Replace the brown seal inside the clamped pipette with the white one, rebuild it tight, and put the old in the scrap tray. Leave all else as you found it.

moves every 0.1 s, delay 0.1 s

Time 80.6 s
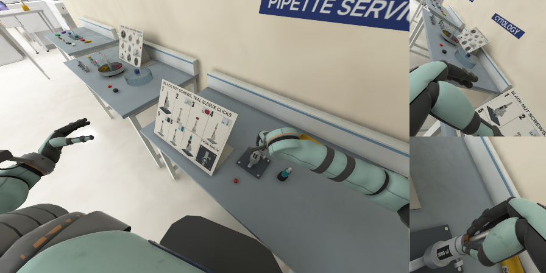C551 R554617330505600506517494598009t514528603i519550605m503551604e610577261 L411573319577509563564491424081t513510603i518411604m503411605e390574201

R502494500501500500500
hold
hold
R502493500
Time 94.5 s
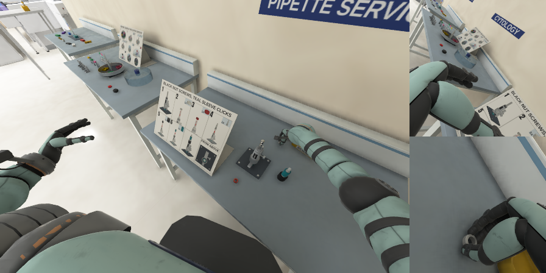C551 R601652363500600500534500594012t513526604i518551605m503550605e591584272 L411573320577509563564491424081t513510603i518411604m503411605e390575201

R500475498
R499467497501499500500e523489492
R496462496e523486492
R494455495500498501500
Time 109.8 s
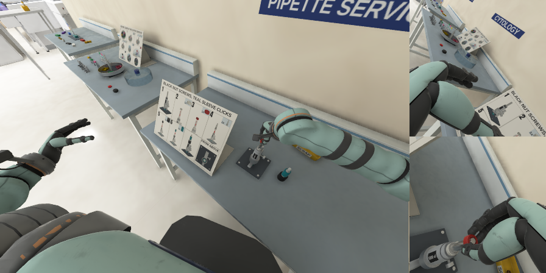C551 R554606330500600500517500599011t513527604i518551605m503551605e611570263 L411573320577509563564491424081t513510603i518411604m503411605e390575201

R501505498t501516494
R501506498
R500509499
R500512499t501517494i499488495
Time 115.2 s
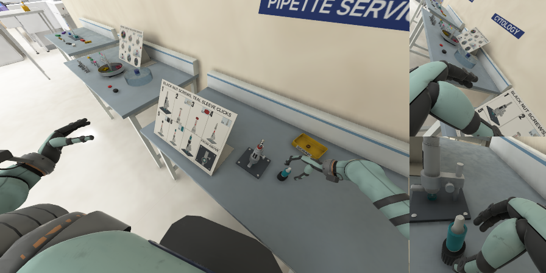C551 R590640314452587492482500598054t512506605i518573605m503573605e621591224 L411573320577509563564492424081t513510603i518411604m503411605e389574201

R488515497
R493513498
R497512498
R499510499
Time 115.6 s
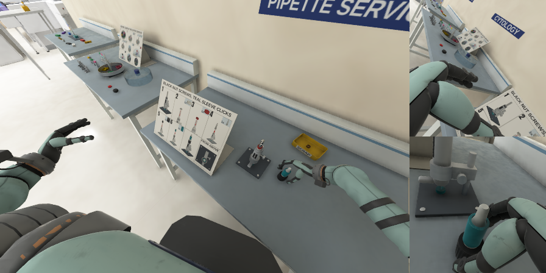C551 R585646314452587492482500598054t512506605i518573605m503573605e618595224 L411573320577509563564491424081t513510603i518411604m503411605e390574201

R500505500
R500501500
hold
Rt500503500i500496500m500497500
Rt500505500i500494500m500495500
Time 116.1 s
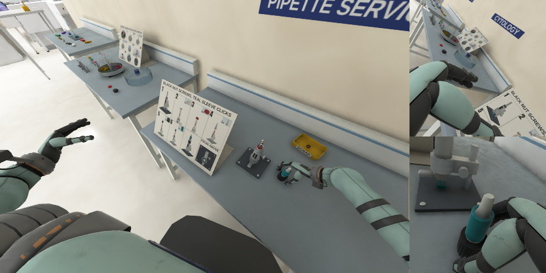C551 R585650314452587492482500598054t512506605i518573605m503573605e617597224 L411573320577509563564491424081t513510603i518411604m503411605e390574201

hold
Rt500505500i500495500m500495500
Rt500504500i500495500m500495500
Rt500504500m500495500
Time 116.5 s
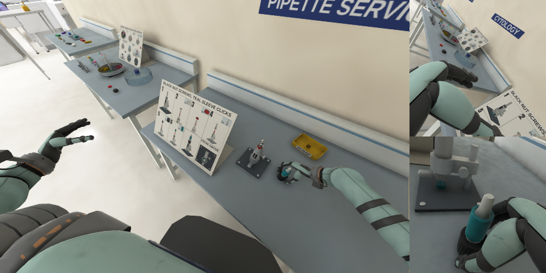C551 R585650314452587492482500598043t513511605i518566605m504567605e617597224 L411573320577509563564492424081t513510603i518411604m503411605e390574201

Rt500504500i500495500m500495500
Rt500504500i500496500m500495500
Rt500504500i500496500m500495500
Rt500504500i500496500m500495500
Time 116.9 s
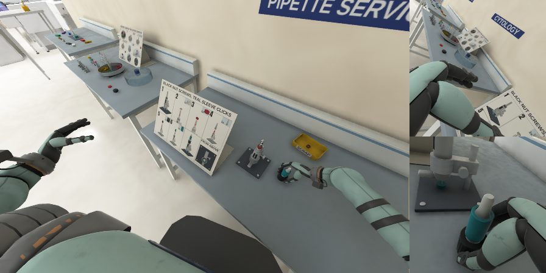C551 R585649314452587492482500598034t513515605i518561605m504562605e617597224 L411573320577509563564492424081t513510603i518411604m503411605e390574201

Rt500500499i500496500m500495500
Rt500503499i499500500m500499500
Rt501510498i500497499m500498499
Rt501517497i500494499m500497499
Rt501518496i500491498m500495498
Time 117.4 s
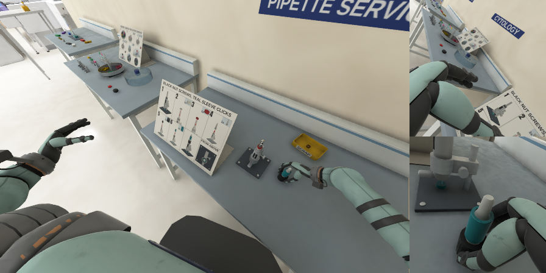C551 R585649314452587492482500598031t513515604i518559605m504559606e617597224 L411573320577509563564491424081t513510603i518411604m503411605e390574201

Ri499490498m500494498
Ri499489497m500493497
hold
Rm500493498
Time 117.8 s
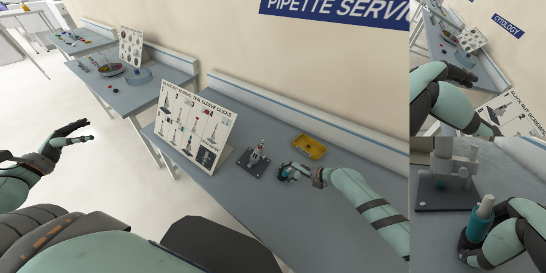C551 R585649314452587492482500598028t513519604i518559605m503559605e617597224 L411573320577509563564492424081t513510603i518411604m503411605e390574201

R500498499
R500493499
R500487499
R499483500
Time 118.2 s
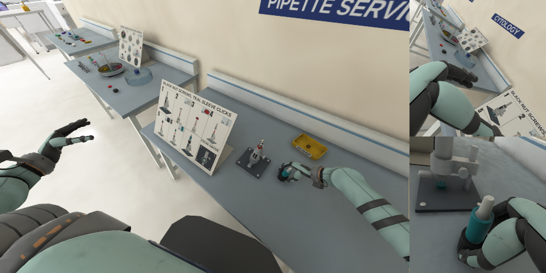C551 R585649313452587492482500598028t513518604i518558605m503559605e617596223 L411573320577509563564492424081t513510603i518411604m503411605e390574201

R499479500
R498468501
R497456502
R495449502
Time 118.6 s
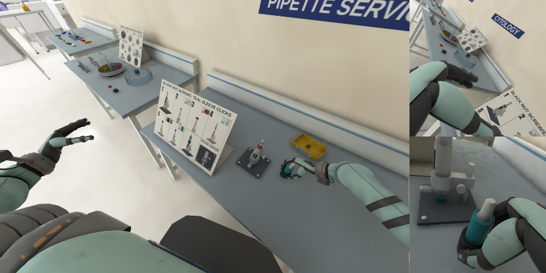C551 R585639314452588492483500598028t513518604i518558605m503559605e621592223 L411573320577509563564492424081t513510603i518411604m503411605e389574201

R495447501
R495446502
R494447503e509476507
R491450504e506479511
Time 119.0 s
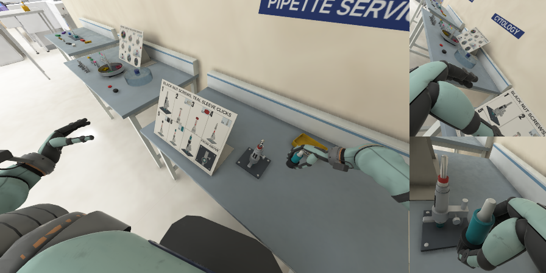C551 R583617315452588492483500598028t513518604i518558605m503559605e627580225 L411573320577509563564492424081t513510603i518411604m503411605e389574201

R487454506500498501500
R485466508500493500500
R484477509500488500500
R482484510500485500500t500516497m501493498
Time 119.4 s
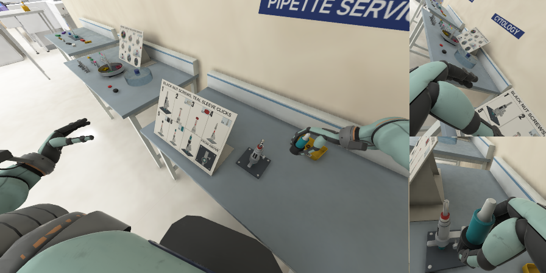C551 R579599317453588491480500598028t513518604i518558605m503559605e628572231 L411573320577509563564492424081t513510603i518411604m503411605e390574201

R481487511500483500500
R479490512500481501500
R477492513500481501500
R476494513501482500500
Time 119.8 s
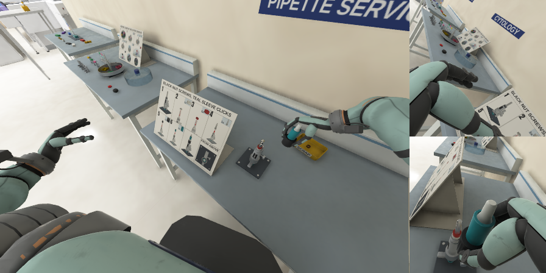C551 R571593321456587479457500590028t512518605i518558605m503559605e623571245 L411573319577509563564491424081t513510603i518411604m503411605e389574201

R475494513501482499500
R475494512500482499500
R477496511500483500500
R484505508501489500500
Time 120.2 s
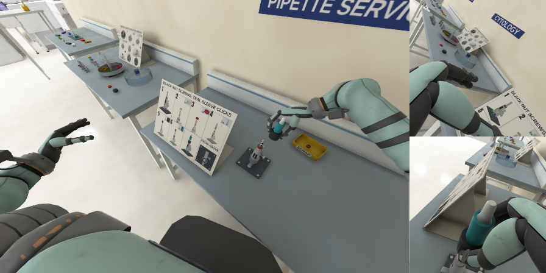C551 R560591327464588468433500575028t512518605i518558605m503559605e614569260 L411573319577509563564491424081t513510603i518411604m503411605e390574201

R492512504501495500500
R498510500500498500500
hold
hold
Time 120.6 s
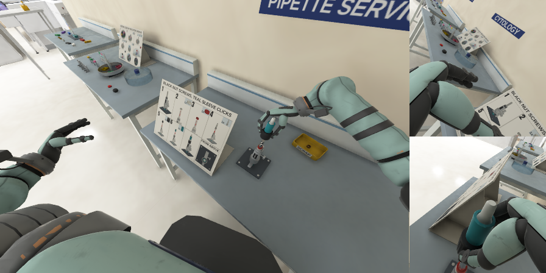C551 R554594330469587463423500564028t512518605i518558605m503559605e609570265 L411573319577509563564491424081t513510603i518411604m503411605e390574201

hold
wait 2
R501499498
hold
hold
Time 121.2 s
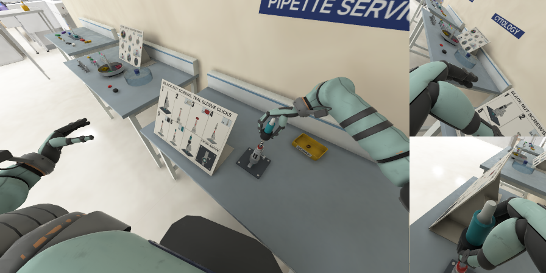C551 R555595330469587463423500564028t512518605i518558605m503559605e609570265 L411573319577509563564491424081t513510603i518411604m503411605e390574201

hold
R500502499
R500505499
R500507499
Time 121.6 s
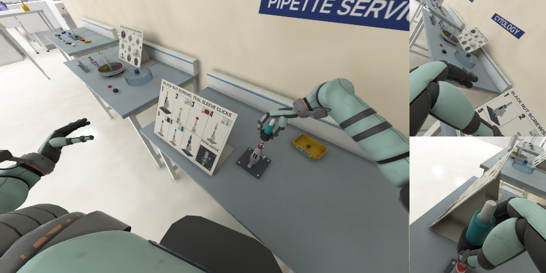C551 R555595330469587463423500564028t512518605i518558605m503559605e609571265 L411573319577509563564491424081t513510603i518411604m503411605e390574201

R500508499
R500508499t502517496i500491498
R500509498
R500510498
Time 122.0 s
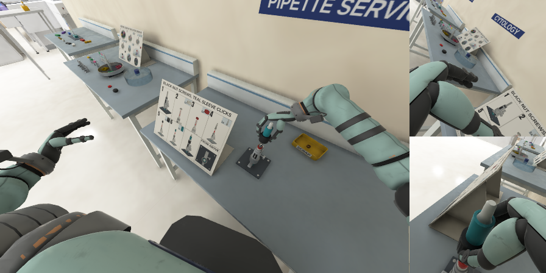C551 R555600330469587463423500564028t512518605i518558605m504559605e608573265 L411573319577509563564491424081t513510603i518411604m503411605e390574201

R500512499
R501513499
R501514499
R500511499
